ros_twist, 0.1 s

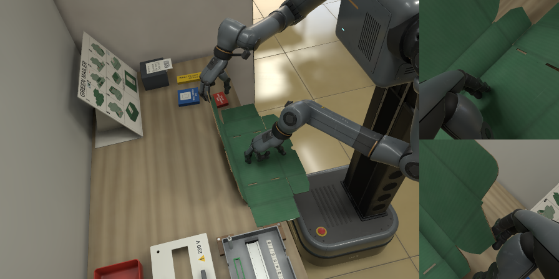R 507 -156 972, -11 6 -99, 96 28 -9, 48, tips 17 15 124, 26 79 125, 6 79 124, -13 41 67. L 392 38 825, -10 2 -99, -98 15 11, 96, tips 17 13 122, 29 -106 123, 6 -107 125, -13 -40 67. Base. Camera 607 726 1776, -3 -65 -76, -98 19 -12

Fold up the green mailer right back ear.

right_twist: {linear: {x: -0.142, y: -0.004, z: -0.010}, angular: {x: 0.00, y: 0.00, z: 0.00}}
right_gripper: {position: 0.047}
right_thumb: {thumb_x: 0.000, thumb_y: 0.000, thumb_z: 0.000}
right_index: {index_x: 0.000, index_y: 0.000, index_z: 0.000}
right_middle: {middle_x: 0.000, middle_y: 0.000, middle_z: 0.000}
right_ring: {ring_x: 0.000, ring_y: 0.000, ring_z: 0.000}
left_twist: {linear: {x: 0.000, y: 0.000, z: 0.000}, angular: {x: 0.00, y: 0.00, z: 0.00}}
left_gripper: {position: 0.096}
left_thumb: {thumb_x: 0.000, thumb_y: 0.000, thumb_z: 0.000}
left_index: {index_x: 0.000, index_y: 0.000, index_z: 0.000}
left_middle: {middle_x: 0.000, middle_y: 0.000, middle_z: 0.000}
left_ring: {ring_x: 0.000, ring_y: 0.000, ring_z: 0.000}
cmd_vel: {linear: {x: 0.000, y: 0.000}, angular: {z: 0.00}}
